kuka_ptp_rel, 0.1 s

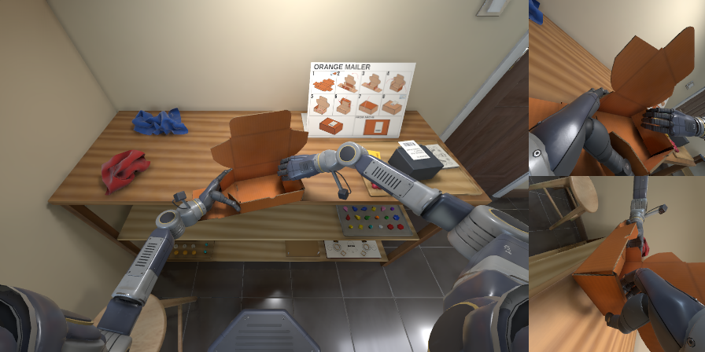R joints 44 65 -91 75 103 -44 -103, 583 -100 846, 59 15 -80, -25 97 0, 39, tips 15 20 124, 21 75 125, 4 74 125, -12 74 122, -27 77 109. L joints 77 20 -88 78 113 -38 -12, 521 81 847, 14 -98 -13, -99 -14 1, 96, tips 15 33 109, 21 -126 110, 4 -127 112, -12 -123 112, -27 -119 90. Torso joints 556. Base. Head 0 50. Camera 107 -1 1412, 64 0 -77, 0 -100 0

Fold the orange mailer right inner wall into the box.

R: PTP_REL {A1 0.99, A2 -1.68, A3 -0.06, A4 0.62, A5 -0.77, A6 1.64, A7 -2.09}
R: GRIP(38.4)
L: PTP_REL {A1 -0.06, A2 0.00, A3 0.05, A4 -0.04, A5 0.03, A6 -0.01, A7 -0.03}
